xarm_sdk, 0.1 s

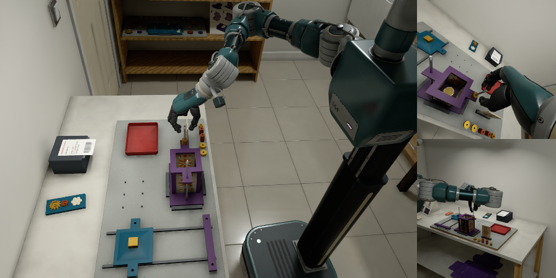R 497 -169 222, 0 1 -100, 99 -11 0, 23, tips 15 28 124, 24 66 126, 7 65 125, -10 40 66, -22 39 60. Base. Camera 609 552 916, -18 -68 -71, -98 20 6
arm.set_servo_cartesian([496.9, -169.0, 222.4, -179.7, -0.3, 83.9])
arm.set_gripper_position(202)
arm.move_thumb(14.9, 27.9, 124.2)
arm.move_index(23.7, 66.1, 125.6)
arm.move_middle(6.6, 65.3, 124.8)
arm.move_ring(-9.8, 40.4, 66.1)
arm.move_little(-21.5, 38.9, 59.8)
base.move(0.0, 0.0, 0.0)

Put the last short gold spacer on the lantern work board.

arm.set_servo_cartesian([496.8, -166.8, 183.8, -179.8, -0.4, 84.0])
arm.move_thumb(14.8, 28.4, 124.3)
arm.move_index(23.7, 65.7, 124.9)
arm.move_ring(-9.9, 40.5, 66.2)
arm.move_little(-21.3, 38.8, 59.8)
